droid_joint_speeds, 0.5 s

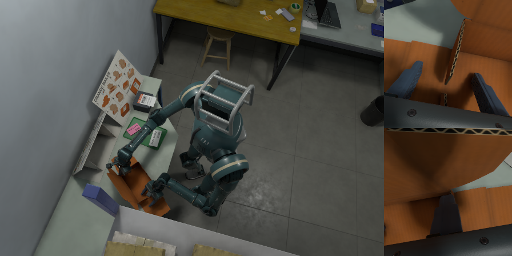R joints 42 10 -45 75 29 -81 20, 567 -64 77, 32 13 -94, 34 -94 -1, 0. L joints 16 18 -50 99 -11 -80 69, 467 121 18, 60 17 -78, 28 -96 0, 75. Torso joints 461. Base. Camera 408 484 1671, -20 -39 -90, -94 34 5

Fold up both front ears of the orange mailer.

[-0.05, 0.04, 0.00, 0.09, -0.01, -0.02, 0.02, 1.00, 0.00, 0.00, 0.00, 0.00, 0.00, 0.00, 0.00, 0.31, 0.001, 0.000, 0.000, 0.000]
